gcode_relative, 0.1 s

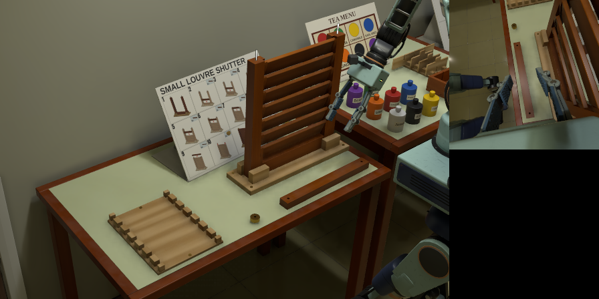R 396 40 213, 4 55 -83, 100 5 8, 58. Base. Camera -685 1302 1169, 66 -51 -55, -61 -80 1

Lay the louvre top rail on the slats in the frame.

G91 G1 X-2.8 Y0.4 Z-22.0 A-0.4 B0.6 C-1.0 S58.4
